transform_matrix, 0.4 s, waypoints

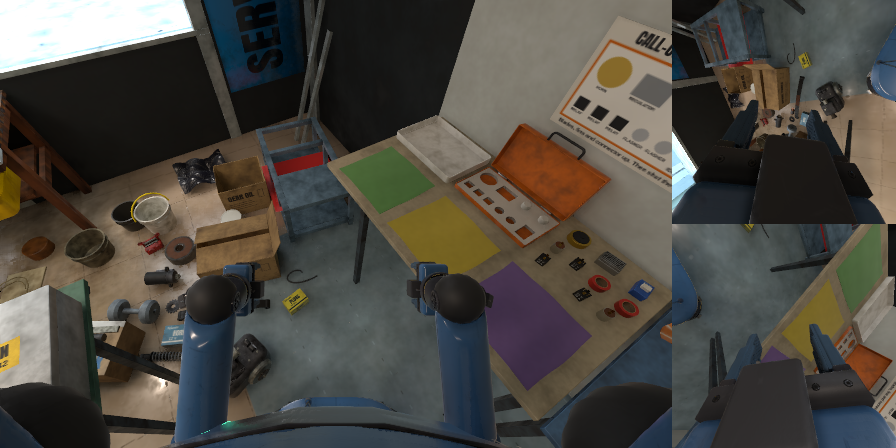R 391 -187 1013, 50 0 -86, 86 0 50, 70. L 390 191 1010, 50 0 -86, -86 0 -50, 70. Base. Head 0 54. Camera 101 1 1648, 58 0 -81, 0 -100 0
right matrix: -0.001 0.865 0.502 0.391 1.000 0.000 0.002 -0.187 0.002 0.502 -0.865 1.013; gripper: 0.070
left matrix: -0.001 -0.864 0.504 0.390 -1.000 0.001 -0.001 0.191 0.001 -0.504 -0.864 1.010; gripper: 0.070
base: 0.000 0.000 0.000
head: 0.000 0.948

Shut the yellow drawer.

right matrix: -0.001 0.865 0.501 0.392 1.000 -0.001 0.004 -0.188 0.004 0.501 -0.865 1.012
left matrix: -0.001 -0.864 0.503 0.392 -1.000 0.001 0.000 0.190 -0.001 -0.503 -0.864 1.010
base: -0.004 0.000 0.031
